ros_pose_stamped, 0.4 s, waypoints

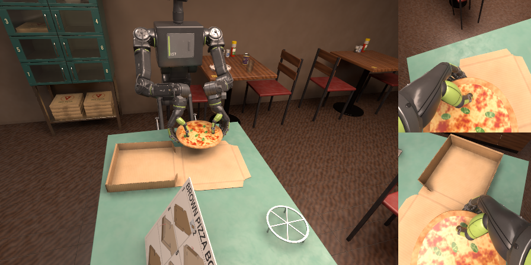R 621 -90 90, 44 42 -79, 0 -88 -47, 36, tips 16 22 124, 21 76 125, 4 70 125, -12 67 122, -28 71 109. L 622 88 91, 43 -41 -80, -1 -89 46, 35, tips 16 -23 124, 21 -76 126, 4 -69 125, -12 -67 122, -28 -72 109. Base. Camera 1472 -252 742, -78 22 -58, 25 97 4
right_pose: {position: {x: 0.6206, y: -0.0897, z: 0.0898}, orientation: {x: -0.946, y: 0.052, z: -0.220, w: 0.235}}
right_gripper: {position: 0.0356}
right_thumb: {thumb_x: 0.0164, thumb_y: 0.0222, thumb_z: 0.1240}
right_index: {index_x: 0.0206, index_y: 0.0755, index_z: 0.1254}
right_middle: {middle_x: 0.0042, middle_y: 0.0701, middle_z: 0.1250}
right_ring: {ring_x: -0.0123, ring_y: 0.0673, ring_z: 0.1216}
right_little: {little_x: -0.0281, little_y: 0.0712, little_z: 0.1094}
left_pose: {position: {x: 0.6217, y: 0.0881, z: 0.0906}, orientation: {x: 0.947, y: 0.048, z: 0.218, w: 0.230}}
left_gripper: {position: 0.0347}
left_thumb: {thumb_x: 0.0160, thumb_y: -0.0227, thumb_z: 0.1237}
left_index: {index_x: 0.0209, index_y: -0.0756, index_z: 0.1256}
left_middle: {middle_x: 0.0041, middle_y: -0.0692, middle_z: 0.1252}
left_ring: {ring_x: -0.0123, ring_y: -0.0670, ring_z: 0.1216}
left_little: {little_x: -0.0278, little_y: -0.0718, little_z: 0.1087}
base: {forward: 0.0000, left: 0.0000, turn_left: 0.000}

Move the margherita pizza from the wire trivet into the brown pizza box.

right_pose: {position: {x: 0.6200, y: -0.0895, z: 0.0905}, orientation: {x: -0.947, y: 0.052, z: -0.219, w: 0.231}}
right_gripper: {position: 0.0210}
right_thumb: {thumb_x: 0.0154, thumb_y: 0.0256, thumb_z: 0.1233}
right_index: {index_x: 0.0207, index_y: 0.0711, index_z: 0.1251}
right_middle: {middle_x: 0.0037, middle_y: 0.0708, middle_z: 0.1243}
right_ring: {ring_x: -0.0123, ring_y: 0.0672, ring_z: 0.1216}
right_little: {little_x: -0.0279, little_y: 0.0699, little_z: 0.1094}
left_pose: {position: {x: 0.6210, y: 0.0875, z: 0.0916}, orientation: {x: 0.948, y: 0.048, z: 0.218, w: 0.227}}
left_gripper: {position: 0.0201}
left_thumb: {thumb_x: 0.0150, thumb_y: -0.0261, thumb_z: 0.1231}
left_index: {index_x: 0.0213, index_y: -0.0700, index_z: 0.1246}
left_middle: {middle_x: 0.0041, middle_y: -0.0697, middle_z: 0.1252}
left_ring: {ring_x: -0.0123, ring_y: -0.0665, ring_z: 0.1215}
left_little: {little_x: -0.0278, little_y: -0.0714, little_z: 0.1086}
base: {forward: 0.0048, left: -0.1191, turn_left: 0.095}
